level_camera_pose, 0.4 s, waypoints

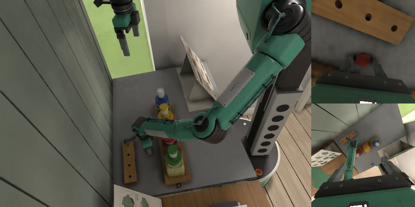R -146 449 691, 0 100 0, 23 0 97, 110. L -178 1047 597, 0 100 0, -31 0 95, 59. Base. Camera 1062, -10 75 65, 99 13 0
R463612423500600500523500597110 L456762399500600500469500595059 B500500500

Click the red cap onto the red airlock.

L456762399500600500469500595006
